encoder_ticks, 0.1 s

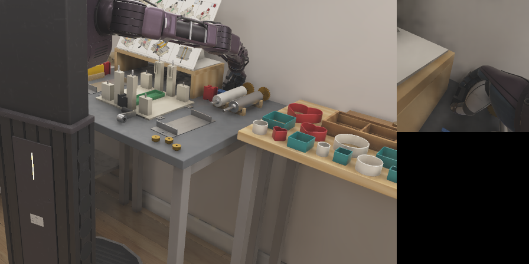R joints 75 40 -101 45 111 -25 17, 674 -286 853, 10 40 -91, 97 -24 0, 38, tips 13 14 105, 17 64 106, 3 65 106, -11 65 102, -24 66 92. Torso joints 672. Base. Camera -1036 -795 1415, 86 31 -40, 37 -92 8
2900,2499,898,2565,3308,1767,2238,38,13,14,105,17,64,106,3,65,106,-11,65,102,-24,66,92,672,0,0,2048

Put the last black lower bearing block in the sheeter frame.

2900,2500,897,2567,3307,1768,2240,28,13,18,105,17,58,106,3,59,106,-11,61,102,-24,60,91,672,0,0,2048
